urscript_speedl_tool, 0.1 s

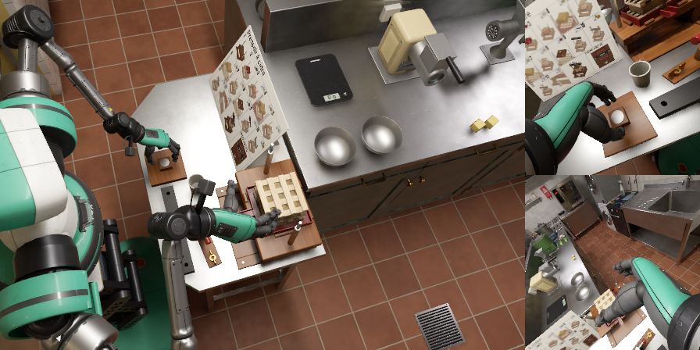R 59 888 352, 34 56 76, 84 18 -51, 96, tips 15 -12 123, 21 106 124, 4 106 125, -13 107 122, -28 104 102. L -213 1358 673, 7 98 -21, -95 0 -31, 56, tips 15 -12 124, 24 -82 126, 6 -82 125, -10 -40 66, -21 -39 60. Base. Camera 1424, 8 90 42, 100 -9 0

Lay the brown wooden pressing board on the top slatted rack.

speedl(in_tool([0.000, 0.000, 0.000, 0.00, 0.00, 0.00]), a=5) # right
rq_move(0) # right
set_thumb([0.000, 0.000, 0.000]) # right
set_index([0.000, 0.000, 0.000]) # right
set_middle([0.000, 0.000, 0.000]) # right
set_ring([0.000, 0.000, 0.000]) # right
set_little([0.000, 0.000, 0.000]) # right
speedl(in_tool([-0.022, -0.002, 0.057, 0.00, 0.00, 0.00]), a=5) # left
rq_move(107) # left
set_thumb([0.000, 0.000, 0.000]) # left
set_index([0.000, 0.000, 0.000]) # left
set_middle([0.000, 0.000, 0.000]) # left
set_ring([0.000, 0.000, 0.000]) # left
set_little([0.000, 0.000, 0.000]) # left
set_base([0.000, 0.000, 0.00])
